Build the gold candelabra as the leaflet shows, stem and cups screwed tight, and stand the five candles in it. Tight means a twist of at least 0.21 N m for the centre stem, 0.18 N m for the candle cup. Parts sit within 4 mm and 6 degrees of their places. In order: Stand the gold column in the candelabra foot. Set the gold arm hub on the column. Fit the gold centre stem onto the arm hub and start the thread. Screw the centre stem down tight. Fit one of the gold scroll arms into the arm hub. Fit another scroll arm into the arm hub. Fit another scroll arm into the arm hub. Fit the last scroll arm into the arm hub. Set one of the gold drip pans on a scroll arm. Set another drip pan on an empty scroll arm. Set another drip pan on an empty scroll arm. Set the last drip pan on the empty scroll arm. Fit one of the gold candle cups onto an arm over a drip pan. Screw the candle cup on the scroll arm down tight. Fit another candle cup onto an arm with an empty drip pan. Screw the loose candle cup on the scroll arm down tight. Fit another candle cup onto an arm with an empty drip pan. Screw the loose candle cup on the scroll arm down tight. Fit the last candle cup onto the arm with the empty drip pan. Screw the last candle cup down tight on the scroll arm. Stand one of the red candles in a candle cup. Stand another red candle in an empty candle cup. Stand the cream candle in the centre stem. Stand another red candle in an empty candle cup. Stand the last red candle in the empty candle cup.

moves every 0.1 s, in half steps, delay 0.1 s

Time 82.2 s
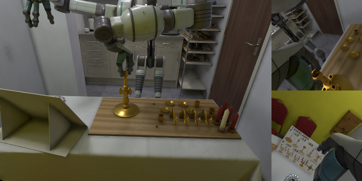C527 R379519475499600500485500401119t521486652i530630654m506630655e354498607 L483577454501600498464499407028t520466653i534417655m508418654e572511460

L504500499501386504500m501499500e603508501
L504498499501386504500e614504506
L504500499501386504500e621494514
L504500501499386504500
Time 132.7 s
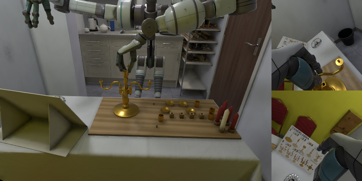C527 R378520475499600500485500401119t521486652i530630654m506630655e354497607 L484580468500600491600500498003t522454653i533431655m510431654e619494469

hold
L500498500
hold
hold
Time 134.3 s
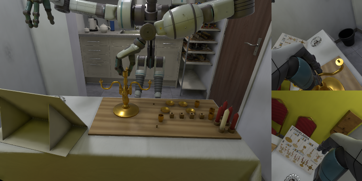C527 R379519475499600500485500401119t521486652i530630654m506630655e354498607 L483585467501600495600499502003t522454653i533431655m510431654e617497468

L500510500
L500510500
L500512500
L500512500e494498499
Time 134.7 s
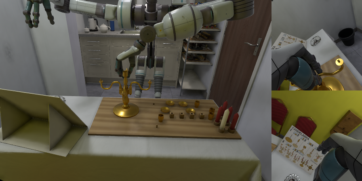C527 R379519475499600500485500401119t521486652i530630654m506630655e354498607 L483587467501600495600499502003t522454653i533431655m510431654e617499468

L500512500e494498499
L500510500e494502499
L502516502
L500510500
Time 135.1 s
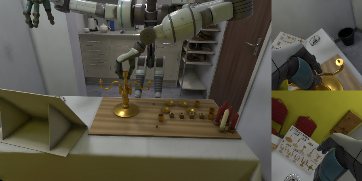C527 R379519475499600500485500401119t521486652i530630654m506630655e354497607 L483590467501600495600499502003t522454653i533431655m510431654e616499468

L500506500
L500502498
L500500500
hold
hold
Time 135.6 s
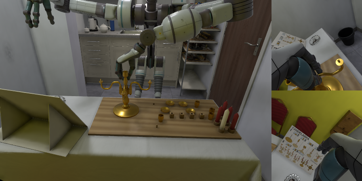C527 R379519475499600500485500401119t521486652i530630654m506630655e354497607 L483590467501600495600500502003t522454653i533431655m510431654e616500468

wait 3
Lt503485495i499508497m499507497
Lt500499500i500501500m500501500
Lt500501500i500499500m500499500
hold
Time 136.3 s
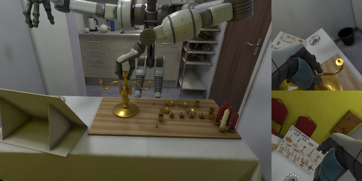C527 R379519475499600500485500401119t521486652i530630654m506630655e354497607 L483590467501600495600500502005t522456653i534430655m510430654e616500468

Lt500500499i499499499m500499499
Lm500499500
Lt500504500i500495500m500495500
Lt500509500i500490500m500491500
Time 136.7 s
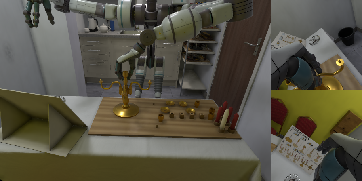C527 R379519475499600500485500401119t521486652i530630654m506630655e354497607 L483590467501600495600499502009t522457653i533428654m510427654e616500468

Lt500512500i500489500m499489500
Lt500511500i500489500m499489501
Lt500510500i500490500m500490501
Lt500510500i500489500m500490500
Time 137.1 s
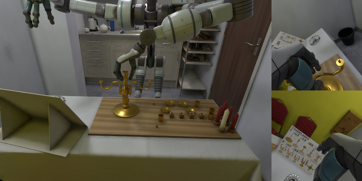C527 R379519475499600500485500401119t521486652i530630654m506630655e354497607 L483590467501600495600500502034t522469653i533415655m509415654e616500468

Lt500511500i500489500m500489500
Lt500511500i500489500m500489500
Lt500509500i500492500m500491500
Lm500495500
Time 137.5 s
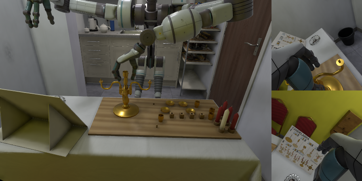C527 R379519475499600500485500401119t521486652i530630654m506630655e354497607 L483590467501600495600500502060t521482653i533402655m509401654e616500468

hold
hold
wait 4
L500492498
L500476498
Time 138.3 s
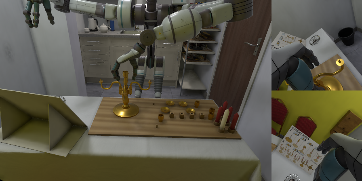C527 R379519475499600500485500401119t521486652i530630654m506630655e354497607 L483590467501600495600500502067t521486653i533399655m509398654e616500468

L505460505
L519454521
L541458540e541472522
L566468558e566474534
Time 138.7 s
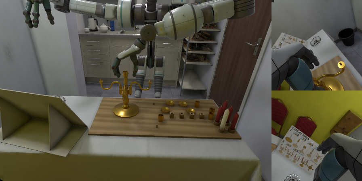C527 R379519475499600500485500401119t521486652i530630654m506630655e354497607 L485583469500600495600500502067t521486653i533399655m509398654e621495470

Re500500500 L592484566502498500500e590490545
L608502560504498501500e607504556
L621528544504498499500
L619536513504498499500
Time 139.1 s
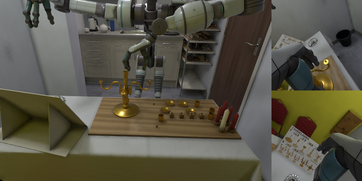C527 R379520475500600500486500401119t521486652i530630654m506630655e354498607 L504581482500600496600500503067t521486653i533399655m509398654e642495481

L615556488e601540569
L604568463504496499500e582538562
L589574442504496499500e562538549
L575578426e536538531
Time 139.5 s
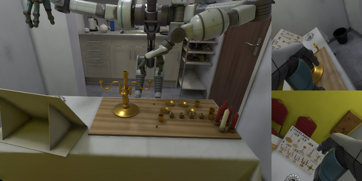C527 R379519475500600500485500401119t521486652i530630654m506630655e354498607 L526592478500600497600500505067t521486653i533399655m509398654e660504494

L562586418502498498500e520538515
L551592414502496498500e500540498
L538590419e492540489
L526584431500498500500e484540484
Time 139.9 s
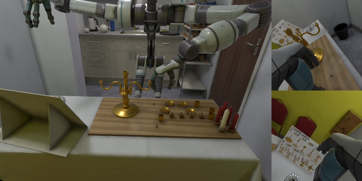C527 R379519475499600500485500401119t521486652i530630654m506630655e354497607 L538609462500600500600500507067t521486653i533399655m509398654e661512495

L517576452e482538483
L510558471e488526488
L504536486
hold
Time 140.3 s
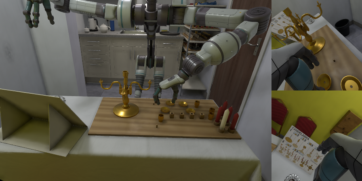C527 R379519475499600500485500401119t521486652i530630654m506630655e354497607 L541623453500600500600500507067t521486653i533399655m509398654e659518492

hold
hold
hold
L500512502t500497500i500501500m500501500
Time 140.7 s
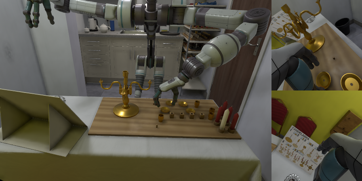C527 R379519475499600500485500401119t521486652i530630654m506630655e354497607 L541623453500600500600500507067t521486653i533399655m509398654e659518492

L500526502t500493500i500505500m500505500
L500538502
L500538502i500505500m500505500
L500534502t500497500i500505500m500505500
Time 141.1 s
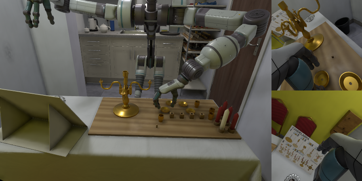C527 R379519475499600500485500401119t521486652i530630654m506630655e354497607 L541630453500600500600500507056t522480653i533404655m509403654e657521491

L500522500500500500500t500497500i500505500m500505500
L500510500t500497500i500505500m500505500
Lt500502500i500505500m500505500
Lt500496500i500502500m500502500
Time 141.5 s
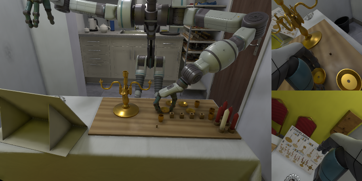C527 R379519475499600500485500401119t521486652i530630654m506630655e354497607 L541632453500600500600500507050t521479653i533409655m509408655e657523491

L500502500500500498500t501484498i500506499m500505498
L498500500501500492500t502472495i499510498m499509497e486482486
L496496499502500486500t502472494i499512497m499511496e470474473
L494496499503500480500t502471493i499515497m499514496
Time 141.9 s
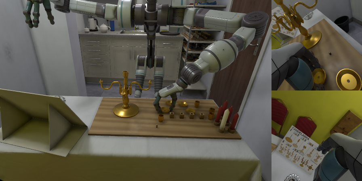C527 R379519475499600500485500401119t521486652i530630654m506630655e354497607 L541632453505600501600495507036t522469652i533412654m509412653e654519488

L496500499501500480500i499513497m500512497
L496498499500500488500t502476494i499513498m500513498
hold
Lt503474493
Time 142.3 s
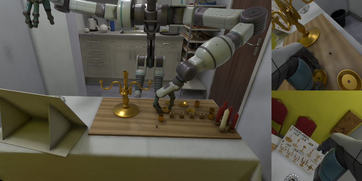C527 R379520475499600500485500401119t521486652i530630654m506630655e354497607 L540632453514599501599486507035t521470653i534415654m509415653e650517485

hold
hold
L500480498
L500458498
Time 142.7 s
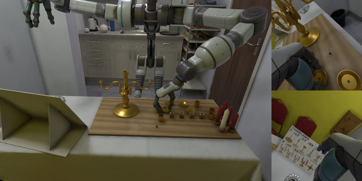C527 R379519475499600500485500401119t521486652i530630654m506630655e354497607 L540631454514599501599486507035t522471653i534415654m509415654e650516485

L497426493500496500500e511460510
L495408491502492498500e511450510
L489388478502486498500e507444509
L483384465502480498500e503446507
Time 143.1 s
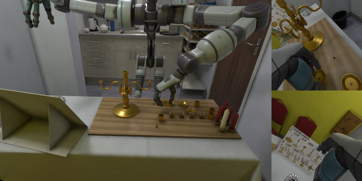C527 R379519475499600500485500401119t521486652i530630654m506630655e354497607 L540616452514599502598486511035t522471653i534415654m509415654e653508487

L472382445502476498500e483440493
L461394434504474499500e466448481
L445406421502474498500e446450468
L431422417502472498500e427456457
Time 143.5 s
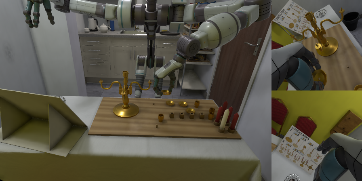C527 R379519475499600500485500401119t521486652i530630654m506630655e354497607 L534593441514599506595485527035t522471653i534415654m509415654e647497484

L419438418503472496500e412458451
L409448418503472496500e404466450
L397458427501474496500e390464450
L388466433501474496500e382468453
